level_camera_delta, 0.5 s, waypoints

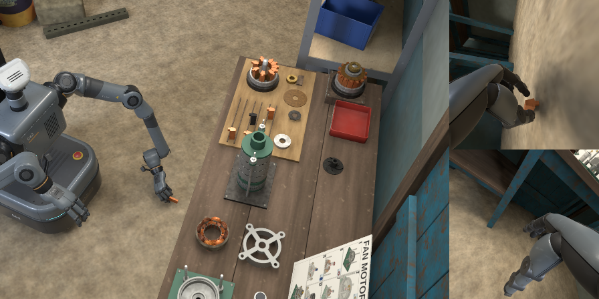R -447 1498 842, 0 100 0, 91 0 -41, 96, tips 17 -13 122, 29 106 123, 6 107 125, -18 107 121. L -160 2114 1273, 61 76 -21, 9 19 98, 15, tips 17 -25 124, 25 -68 125, 6 -44 75, -13 -41 67. Base. Camera 2143, 4 80 60, 100 -5 0

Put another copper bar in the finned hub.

R500500500 L503505499500500500496t500496500i500504500m500500499r500500500 B500500500
